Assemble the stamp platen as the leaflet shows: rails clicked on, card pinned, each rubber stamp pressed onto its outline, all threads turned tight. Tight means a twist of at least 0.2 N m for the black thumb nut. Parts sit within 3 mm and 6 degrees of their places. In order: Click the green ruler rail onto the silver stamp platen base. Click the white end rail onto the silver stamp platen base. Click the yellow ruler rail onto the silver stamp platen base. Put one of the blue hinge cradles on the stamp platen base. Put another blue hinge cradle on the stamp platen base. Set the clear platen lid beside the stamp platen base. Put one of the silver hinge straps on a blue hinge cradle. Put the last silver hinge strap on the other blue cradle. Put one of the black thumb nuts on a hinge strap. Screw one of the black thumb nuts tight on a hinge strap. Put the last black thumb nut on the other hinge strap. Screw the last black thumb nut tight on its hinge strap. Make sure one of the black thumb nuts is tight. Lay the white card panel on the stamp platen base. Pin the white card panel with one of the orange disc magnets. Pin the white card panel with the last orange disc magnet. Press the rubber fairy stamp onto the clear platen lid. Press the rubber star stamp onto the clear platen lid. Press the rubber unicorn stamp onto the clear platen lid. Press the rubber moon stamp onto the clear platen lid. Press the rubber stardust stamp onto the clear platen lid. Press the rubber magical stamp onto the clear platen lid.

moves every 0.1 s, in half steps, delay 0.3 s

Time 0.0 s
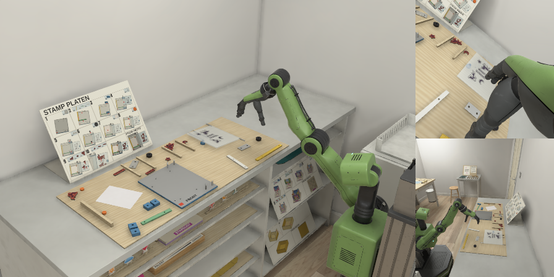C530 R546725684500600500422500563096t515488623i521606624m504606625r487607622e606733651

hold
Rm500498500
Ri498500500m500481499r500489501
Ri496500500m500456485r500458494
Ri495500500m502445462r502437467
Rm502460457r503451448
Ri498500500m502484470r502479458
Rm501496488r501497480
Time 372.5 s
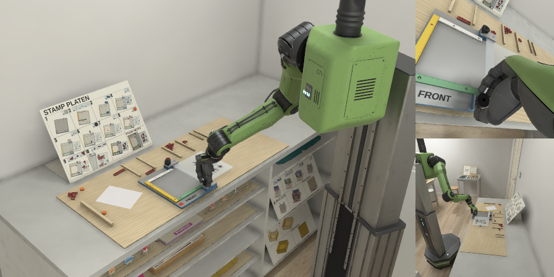C530 R501757619507599491440511579029t515524624i524568626m506568625r490541562e575671633

R503500497518398514500
R503502497530398517500
R505502496536404519500
R503500497527440513500
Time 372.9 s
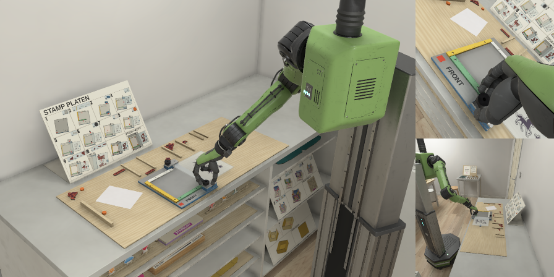C530 R501757619503600496401504514029t515525624i524569626m506569625r490540566e576660641

hold
hold
hold
R500500500498502501500t500505500i500493499m500495500
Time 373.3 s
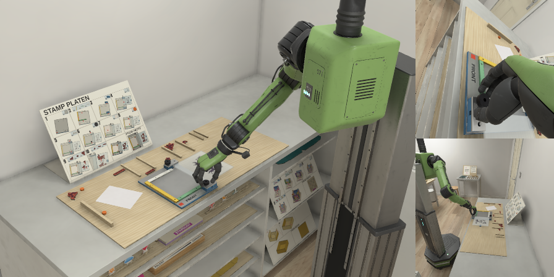C530 R502757619489598515409496459028t515525624i524569626m506569625r490540566e577659642

R500500500498504499500
R498500501498506499500t500505500i499494500m500495500
R501500502498508499500t500504500i499500500m500501500
R501500502493516496500t500503499i499499499m500498499
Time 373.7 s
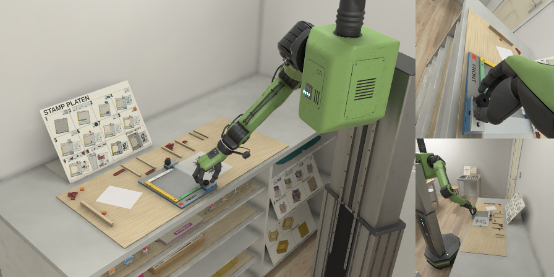C530 R502757619490598514408496460023t515527624i524565625m506567625r490540566e577659642

R499500502486530494500t501509497i499495498m500495498r500500498
R495500504474560489500t501514495i499491497m500490496r500500497
R495500505467588484500t502515495i499491497r500500497
R497500505473602485500t501509498i499494499m500493498r500500497
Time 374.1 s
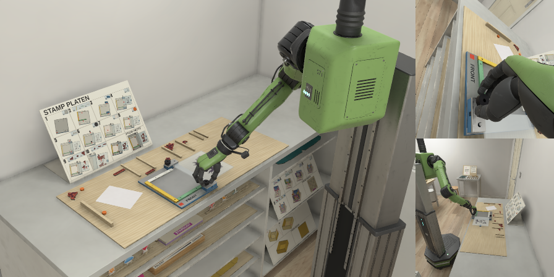C530 R502757619493599511405497470020t515530624i524564625m506567626r490540566e576659642

R499500502484604486500r500500497
R500498500496604487500t501510497r500500497
R499500498506602484500t502513496i498493498r500500497
R498500499513602480500t502515495i498492497m499493497r500501497
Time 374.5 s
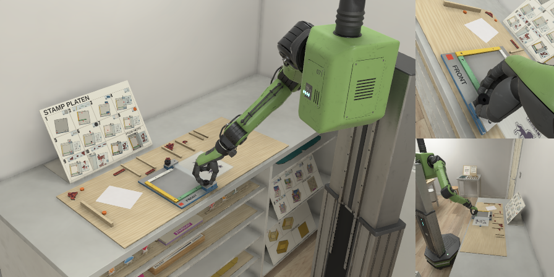C530 R501757619504599489410508543018t515530624i524563625m507565625r490540561e576664639

R498500499517602479500m499492497
R499500498515602486500r500501498
R501500498516602498500m500493498r500501499
R505498496518602512500
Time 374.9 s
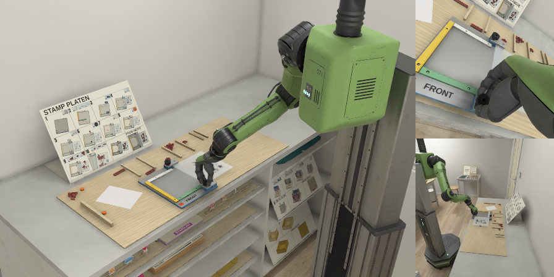C530 R501757619508599492458511590018t515530624i524563625m506565625r490541558e569678624

R505498496522602525500r500501499
R505500495529604529500
R504500493530596527500
R502500493521560517500
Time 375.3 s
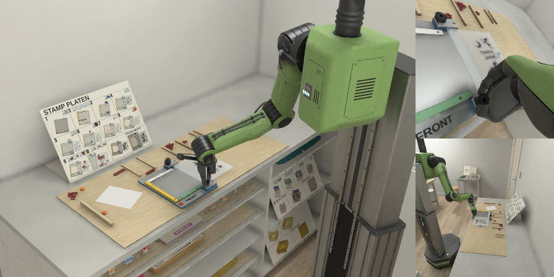C530 R500757619500600500533500594018t515532624i524564625m506565625r490542556e558686612

hold
hold
hold
R502500499498494499500t500506499i499495499m500496499
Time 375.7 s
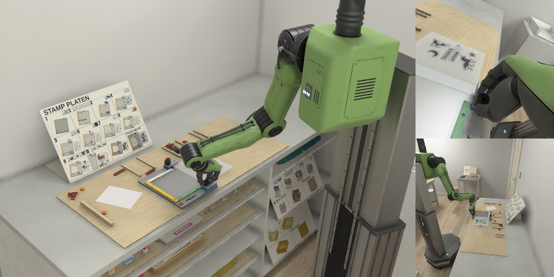C530 R500757618490597521578495562018t516532623i524564625m506565625r490543556e552688606

R502500501497488497500t499500500i500501500m500500501
R501500504493480496500t500499500i500501500m500502500
R501500504487466491500t500498500i500503500m500503500
R500498506478436481500t500498500i500503500m500503500
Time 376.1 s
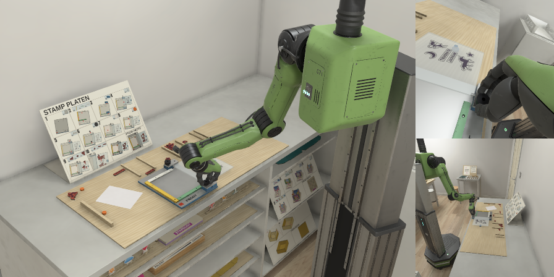C530 R501757618490598520577495564019t516531624i524565626m506565625r490543556e553688607

R495498505474410474500m500502500
R495500505476400473500
R497500503480396479500t499499500r500499502
R498500501483396492500t499498500r500499505
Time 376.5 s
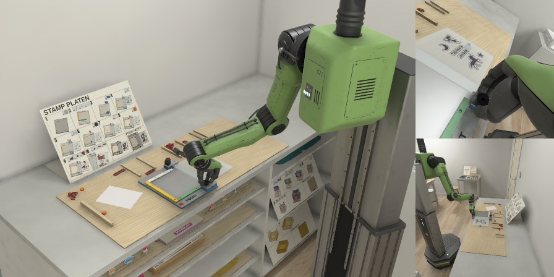C530 R501757619496600505549498587025t516528624i524568626m506568626r490543556e558686613

R502500499485398504500t499498500r500498505
R504500499485400514500
R504500501485400521500r500499504
R502500499488398518500r500500504
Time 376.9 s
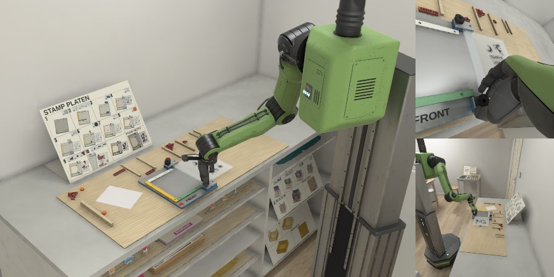C530 R500757619510599493474509596027t516527624i524569626m506569626r490542559e569678625

R501500498496398516500t500499501r500500504
R501500498506398515500
R503500497519396516500t500499500
R503500495531398516500
